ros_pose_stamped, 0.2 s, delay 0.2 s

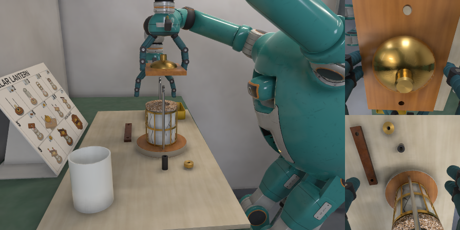R 499 -131 171, -1 0 -100, -100 8 1, 120, tips 0 -69 146, 12 68 147, -12 68 147. L 480 27 292, 0 0 -100, 100 1 0, 106, tips 0 64 146, 12 -60 146, -12 -60 147. Base. Camera 549 830 403, -11 -94 -31, -99 11 1
right_pose: {position: {x: 0.4990, y: -0.1306, z: 0.1707}, orientation: {x: 0.679, y: -0.734, z: -0.002, w: 0.002}}
right_gripper: {position: 0.1196}
right_thumb: {thumb_x: 0.0000, thumb_y: -0.0690, thumb_z: 0.1459}
right_index: {index_x: 0.0115, index_y: 0.0676, index_z: 0.1467}
right_middle: {middle_x: -0.0115, middle_y: 0.0679, middle_z: 0.1468}
left_pose: {position: {x: 0.4802, y: 0.0275, z: 0.2922}, orientation: {x: 0.704, y: 0.710, z: -0.001, w: 0.001}}
left_gripper: {position: 0.1065}
left_thumb: {thumb_x: 0.0000, thumb_y: 0.0638, thumb_z: 0.1458}
left_index: {index_x: 0.0115, index_y: -0.0598, index_z: 0.1465}
left_middle: {middle_x: -0.0115, middle_y: -0.0598, middle_z: 0.1469}
base: {forward: 0.0000, left: 0.0000, turn_left: 0.000}

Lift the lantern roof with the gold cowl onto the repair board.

right_pose: {position: {x: 0.4892, y: -0.0456, z: 0.2308}, orientation: {x: 0.569, y: -0.822, z: 0.000, w: 0.003}}
right_gripper: {position: 0.1199}
right_thumb: {thumb_x: 0.0000, thumb_y: -0.0692, thumb_z: 0.1458}
right_index: {index_x: 0.0115, index_y: 0.0680, index_z: 0.1470}
right_middle: {middle_x: -0.0115, middle_y: 0.0683, middle_z: 0.1467}
left_pose: {position: {x: 0.4649, y: 0.1209, z: 0.2767}, orientation: {x: 0.704, y: 0.710, z: -0.002, w: 0.000}}
left_gripper: {position: 0.0914}
left_thumb: {thumb_x: 0.0000, thumb_y: 0.0445, thumb_z: 0.1475}
left_index: {index_x: 0.0115, index_y: -0.0438, index_z: 0.1477}
left_middle: {middle_x: -0.0115, middle_y: -0.0449, middle_z: 0.1482}
